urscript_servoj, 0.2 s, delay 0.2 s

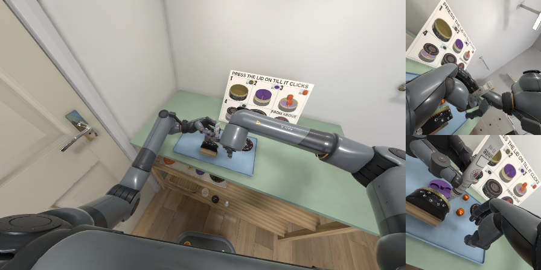R joints 59 48 -64 112 -142 95 -92, 495 -75 883, -6 -7 -100, 95 -32 -3, 36, tips 17 21 124, 26 73 125, 6 73 124, -13 40 67. L joints 22 14 -5 86 106 -80 16, 528 12 968, -60 -80 5, -80 60 -1, 14, tips 17 -29 124, 25 -61 126, 6 -59 124, -14 -43 56. Torso joints 649. Base. Camera 127 11 1401, 65 9 -75, 14 -99 0
servoj([1.0360, 0.8408, -1.1219, 1.9519, -2.4708, 1.6531, -1.6085]) # right
rq_move(160) # right
set_thumb([0.017, 0.021, 0.124]) # right
set_index([0.026, 0.073, 0.125]) # right
set_middle([0.006, 0.073, 0.124]) # right
set_ring([-0.013, 0.040, 0.067]) # right
servoj([0.3756, 0.2438, -0.0791, 1.4931, 1.8498, -1.3877, 0.2793]) # left
rq_move(217) # left
set_thumb([0.017, -0.029, 0.124]) # left
set_index([0.025, -0.061, 0.126]) # left
set_middle([0.006, -0.059, 0.124]) # left
set_ring([-0.014, -0.043, 0.056]) # left
set_torso([0.649])
set_base([0.000, 0.000, 0.0000])

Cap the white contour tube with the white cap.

rq_move(159) # right
set_ring([-0.013, 0.040, 0.066]) # right
servoj([0.3764, 0.2429, -0.0782, 1.4870, 1.8505, -1.3887, 0.2753]) # left
rq_move(254) # left
set_thumb([0.018, -0.038, 0.122]) # left
set_index([0.025, -0.056, 0.123]) # left
set_middle([0.006, -0.056, 0.123]) # left
set_ring([-0.014, -0.043, 0.057]) # left
set_base([0.000, 0.000, -0.0002])
